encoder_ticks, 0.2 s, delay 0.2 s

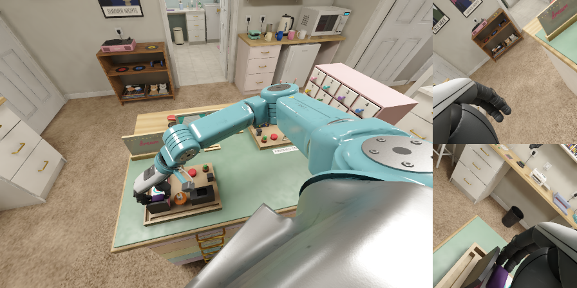R joints 76 44 -89 123 56 -52 25, 396 -60 75, -1 1 -100, 49 87 0, 35, tips 15 21 124, 24 72 125, 7 72 125. L joints 115 85 -106 133 74 -58 33, 418 299 196, 0 -1 -100, -94 35 -1, 60, tips 15 -9 125, 24 -84 125, 7 -84 125. Torso joints 319. Base. Head -42 47. Camera 123 -53 534, 51 -46 -73, -67 -74 0
2915,2546,1032,3450,2689,1455,2332,35,15,21,124,24,72,125,7,72,125,3353,3014,843,3560,2885,1393,2424,60,15,-9,125,24,-84,125,7,-84,125,319,0,0,2048,1569,2584

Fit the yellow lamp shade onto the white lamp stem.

2915,2546,1032,3450,2688,1456,2332,46,15,16,124,24,77,125,7,77,125,3353,3014,843,3559,2885,1393,2424,59,15,-10,125,24,-84,125,7,-83,125,319,0,0,2048,1568,2584
